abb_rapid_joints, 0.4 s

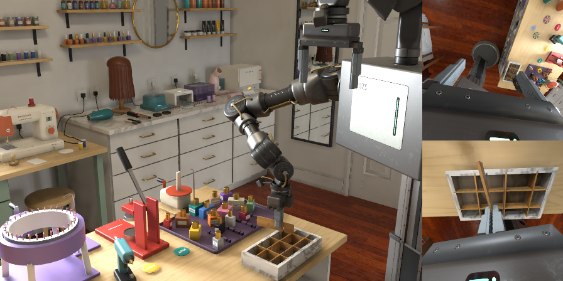R joints 62 49 -116 131 -64 -44 38, 254 -299 141, 0 0 -100, -79 -62 0, 3. L joints 161 16 -123 105 -65 63 -160, 401 150 724, 0 0 -100, 45 -89 0, 110. Torso joints 914. Base. Camera 981 989 881, -33 -90 -28, -94 35 -1
T_ROB_R: MoveAbsJ [62.4,48.5,-115.7,131.4,-63.8,-43.8,38.5], vmax, fine, tool0;
T_ROB_R: g_MoveTo 3.2;
T_ROB_L: MoveAbsJ [161.2,15.6,-122.6,105.0,-64.8,63.1,-159.8], vmax, fine, tool0;
T_ROB_L: g_MoveTo 110.0;
Set_torso [914.3];
Set_base [0.0,0.0,0.0];

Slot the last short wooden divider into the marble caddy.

T_ROB_R: MoveAbsJ [55.7,43.8,-114.3,121.5,-57.1,-45.0,41.8], vmax, fine, tool0;
T_ROB_R: g_MoveTo 0.2;
T_ROB_L: MoveAbsJ [161.1,15.7,-122.6,105.0,-64.8,63.1,-159.8], vmax, fine, tool0;
Set_base [0.1,0.0,0.0];
